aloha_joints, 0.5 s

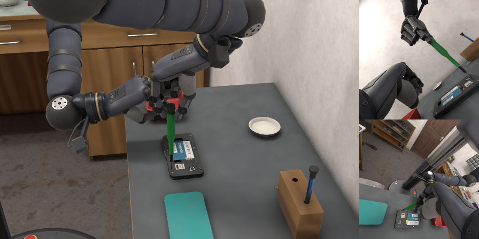R joints 74 30 -100 76 113 -91 -128, 445 -161 1029, -3 3 -100, -99 15 3, 1, tips 15 37 124, 15 61 125, 7 45 63, -10 43 56, -22 42 51. L joints 14 -2 -84 64 -82 -92 103, 435 -49 961, 83 26 -49, -51 2 -86, 0, tips 21 -44 81, 17 -48 124, 6 -44 74, -10 -40 66, -23 -38 60. Torso joints 920. Base. Camera 509 -868 1489, -6 83 -56, 100 7 -1
[0.249, -0.040, -1.467, 1.112, -1.427, -1.607, 1.800, 0.00, 0.021, -0.044, 0.081, 0.017, -0.048, 0.124, 0.006, -0.044, 0.074, -0.010, -0.040, 0.066, -0.023, -0.038, 0.060, 1.290, 0.527, -1.750, 1.334, 1.971, -1.588, -2.239, 0.01, 0.015, 0.037, 0.124, 0.015, 0.061, 0.125, 0.007, 0.045, 0.063, -0.010, 0.043, 0.056, -0.022, 0.042, 0.051, 0.920, 0.000, 0.000, 0.000]

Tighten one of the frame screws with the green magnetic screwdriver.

[0.249, -0.042, -1.467, 1.108, -1.427, -1.607, 1.802, 0.00, 0.021, -0.044, 0.081, 0.017, -0.048, 0.125, 0.006, -0.044, 0.075, -0.010, -0.040, 0.066, -0.023, -0.038, 0.060, 1.322, 0.420, -1.816, 1.339, 1.823, -1.724, -2.532, 0.00, 0.018, 0.055, 0.117, 0.019, 0.043, 0.118, 0.007, 0.045, 0.063, -0.010, 0.042, 0.056, -0.021, 0.041, 0.051, 0.921, 0.000, 0.000, 0.000]
